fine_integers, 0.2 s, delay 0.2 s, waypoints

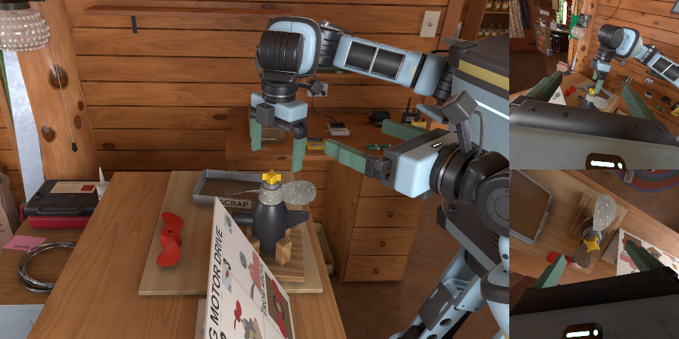R 477 -169 288, 0 1 -100, -49 87 1, 110. L 418 63 429, 41 -91 -7, -91 -41 2, 110. Camera 679 519 658, -20 -85 -49, -98 21 3
47733,-16943,28842,-7868,30382,150,11000,41781,6284,42929,15753,-10026,14563,11000

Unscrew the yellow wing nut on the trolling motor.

47632,-17055,28801,-7805,30441,137,11000,41829,6370,42819,15762,-10020,14545,11000
